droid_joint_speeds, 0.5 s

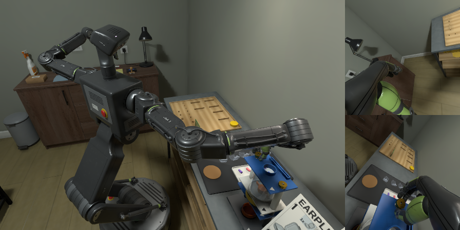R joints 81 109 -71 61 127 -101 -85, 196 -660 276, 1 4 -100, 70 72 3, 22, tips 15 28 125, 23 66 126, 6 65 126, -10 40 66, -21 39 59. L joints 62 115 -35 112 109 -75 7, 312 482 386, 0 0 -100, -100 0 0, 96, tips 15 12 123, 21 -106 124, 4 -106 125, -13 -107 122, -28 -104 102. Torso joints 395. Base. Camera -415 -793 815, 61 57 -55, 67 -74 -3

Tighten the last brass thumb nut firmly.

[-0.20, 0.63, -0.11, 0.96, -0.20, 1.28, 1.69, 0.97, 0.003, 0.023, -0.005, -0.001, -0.016, -0.003, -0.002, -0.016, -0.005, 0.000, 0.000, -0.004, 0.001, 0.001, -0.005, 0.00, 0.00, 0.00, 0.00, 0.00, 0.00, 0.00, 0.00, 0.000, 0.000, 0.000, 0.000, 0.000, 0.000, 0.000, 0.000, 0.000, 0.000, 0.000, 0.000, 0.000, 0.000, 0.000, 0.001, 0.000, 0.000, 0.000]
